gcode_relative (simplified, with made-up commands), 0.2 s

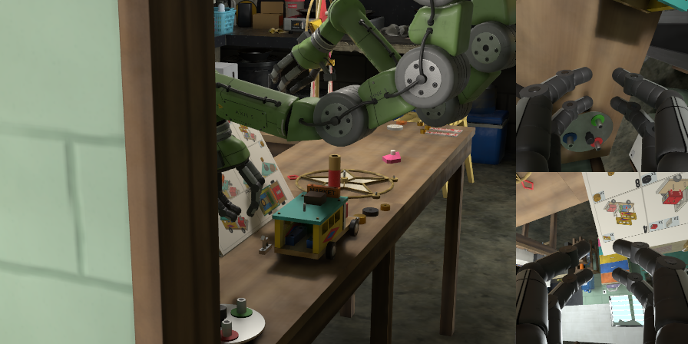R 574 -339 320, 68 -20 -71, 34 94 7, 23, tips 18 -19 146, 18 20 146, -18 19 147, -18 -19 147. L 471 130 151, -30 -9 -95, -93 -19 31, 21, tips 18 18 147, 18 -18 146, -18 -18 147, -18 18 146. Base. Camera -210 1567 677, 40 -88 -27, -91 -41 -1

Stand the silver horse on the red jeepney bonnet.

T1 G91 G1 X-0.2 Y0.4 Z0.2
T2 G91 G1 X-0.2 Y0.4 Z0.1 A0.0 B0.0 C0.0 S21.0
M100 (base) 1.1 -0.1 -0.7
